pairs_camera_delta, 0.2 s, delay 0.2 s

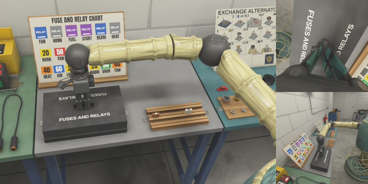R -217 41 1131, -6 70 71, -20 -71 68, 14. Base. Camera 1747, 6 -70 -71

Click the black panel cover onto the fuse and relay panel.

position x=-1 y=+3 z=+2 rotation rx=+0.0 ry=+0.1 rz=-0.1 grip=-14 | base forward=+0 left=+0 turn_left=+0.0
